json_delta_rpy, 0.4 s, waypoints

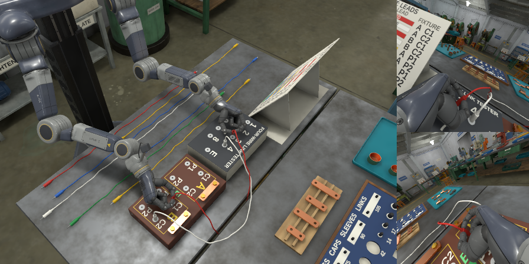R 763 -189 85, 74 47 -49, 52 -86 -4, 0, tips 15 36 106, 20 57 107, 6 45 62, -10 43 55, -22 42 51. L 748 141 108, 62 -58 -53, -70 -71 -4, 1, tips 18 -34 108, 19 -56 106, 6 -45 63, -11 -44 55, -22 -42 51. Base. Camera 1149 -499 1058, -42 46 -78, 74 67 -1

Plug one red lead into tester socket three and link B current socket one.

{"right": {"position": {"x": -1.0, "y": 3.7, "z": 0.4}, "rotation": {"roll": 1.0, "pitch": -1.2, "yaw": 0.0}, "thumb": {"thumb_x": 1.1, "thumb_y": 6.1, "thumb_z": -2.4}, "index": {"index_x": 0.7, "index_y": -8.5, "index_z": -5.6}, "middle": {"middle_x": 0.0, "middle_y": 0.0, "middle_z": 1.0}, "ring": {"ring_x": -0.3, "ring_y": -0.2, "ring_z": 0.1}, "little": {"little_x": 0.7, "little_y": 0.0, "little_z": -0.2}}, "left": {"position": {"x": 3.0, "y": -2.7, "z": -2.0}, "rotation": {"roll": 0.3, "pitch": 0.5, "yaw": 0.0}, "grip": 0.00, "thumb": {"thumb_x": 1.5, "thumb_y": -10.4, "thumb_z": -4.3}, "index": {"index_x": 1.7, "index_y": 8.9, "index_z": -6.3}, "middle": {"middle_x": 0.0, "middle_y": 0.0, "middle_z": 0.1}, "ring": {"ring_x": 0.5, "ring_y": 0.3, "ring_z": 0.2}, "little": {"little_x": 0.4, "little_y": -0.2, "little_z": 0.7}}}
